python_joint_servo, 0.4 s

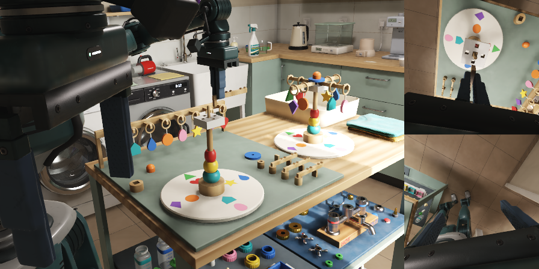R joints 123 66 -92 120 -63 107 -122, 339 -272 1237, 0 0 -100, 0 -100 0, 110. L joints 89 97 -72 123 -81 104 -103, 300 427 1144, 1 1 -100, -77 64 0, 7. Torso joints 495. Base. Camera 488 -490 1372, -23 91 -34, 97 23 -5
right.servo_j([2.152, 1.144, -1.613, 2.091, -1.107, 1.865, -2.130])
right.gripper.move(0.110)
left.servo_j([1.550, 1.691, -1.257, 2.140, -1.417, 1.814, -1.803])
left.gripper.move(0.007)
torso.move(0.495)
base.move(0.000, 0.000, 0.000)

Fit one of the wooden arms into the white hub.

left.servo_j([1.544, 1.694, -1.261, 2.150, -1.418, 1.805, -1.796])
left.gripper.move(0.000)
